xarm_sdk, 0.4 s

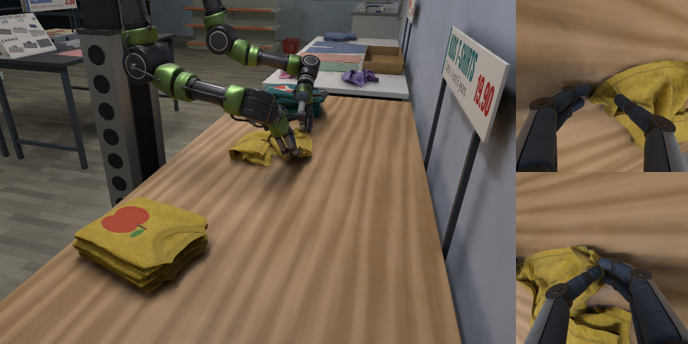R 535 -134 47, 37 33 -87, 15 -94 -30, 0, tips 0 -8 145, 12 3 147, -12 4 146. L 519 115 33, 13 -39 -91, -10 -92 38, 38, tips 0 26 145, 12 -25 146, -12 -33 148. Base. Camera 736 -1169 504, -26 85 -45, 96 29 0
right.set_servo_cartesian([534.5, -134.4, 46.6, -160.8, -23.3, 1.0])
right.set_gripper_position(0)
right.move_thumb(0.0, -7.7, 145.0)
right.move_index(11.5, 3.4, 146.6)
right.move_middle(-11.5, 3.7, 146.1)
left.set_servo_cartesian([519.5, 114.6, 32.6, 157.1, -9.2, -2.2])
left.set_gripper_position(256)
left.move_thumb(0.0, 26.4, 145.3)
left.move_index(11.5, -24.8, 146.3)
left.move_middle(-11.5, -32.6, 147.6)
base.move(0.0, 0.0, 0.0)

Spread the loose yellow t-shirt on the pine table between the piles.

right.set_servo_cartesian([534.0, -134.7, 46.7, -160.8, -23.3, 0.9])
right.move_thumb(0.0, 25.0, 122.8)
right.move_index(11.5, -23.2, 130.9)
right.move_middle(-11.5, -21.3, 130.9)
left.set_servo_cartesian([510.4, 106.8, 59.4, 169.0, -8.6, -3.5])
left.set_gripper_position(231)
left.move_thumb(0.0, 26.1, 145.2)
left.move_index(11.5, -24.5, 146.5)
left.move_middle(-11.5, -25.9, 146.8)
base.move(0.1, 0.1, 0.0)
